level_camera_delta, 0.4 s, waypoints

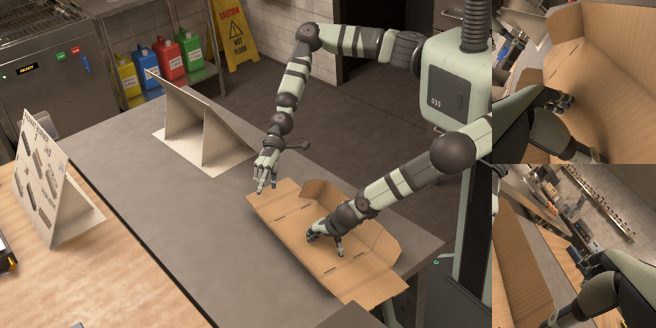R -76 964 1233, -20 89 -41, -40 -46 -80, 60, tips 13 -10 103, 12 89 104, 6 36 62, -8 34 55. L 74 1076 1100, -1 100 0, 61 1 -79, 81, tips 13 8 104, 18 -88 105, 3 -87 105, -11 -88 102. Base. Camera 1090, -8 58 81, 99 14 0

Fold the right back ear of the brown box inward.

R407520482502500500499t500501501i500500500m500500500r500500501 L506511497497500496488t500500500i500501500m500507502r500500500 B500500500
